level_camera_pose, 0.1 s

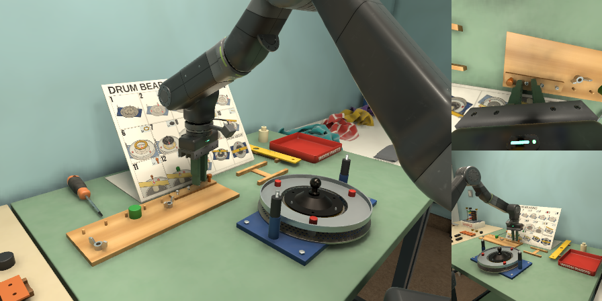R -59 351 748, 0 100 0, -49 0 -87, 18. Base. Camera 1239, 1 34 94, 100 -2 0
R485588437500600500451500413018 B500500500

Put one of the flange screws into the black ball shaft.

R485589437500600500451500413000
